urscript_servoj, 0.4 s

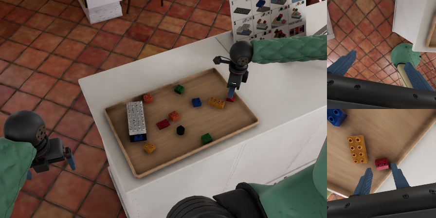R joints 79 43 -96 113 77 -80 12, 681 -131 59, 0 0 -100, 86 -51 0, 42. L joints -53 70 61 137 86 -103 29, 406 559 230, 0 0 -100, 0 -100 0, 110. Torso joints 812. Base. Camera -48 359 1033, 58 -16 -80, -26 -97 1
servoj([1.3867, 0.7572, -1.6820, 1.9753, 1.3441, -1.4028, 0.2138]) # right
rq_move(157) # right
servoj([-0.9325, 1.2152, 1.0718, 2.3876, 1.5011, -1.7935, 0.5080]) # left
rq_move(0) # left
set_torso([0.812])
set_base([0.000, 0.000, 0.0000])

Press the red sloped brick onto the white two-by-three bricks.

servoj([1.3544, 0.7495, -1.6932, 1.9557, 1.3111, -1.3795, 0.2100]) # right
set_base([0.000, 0.000, 0.0004])
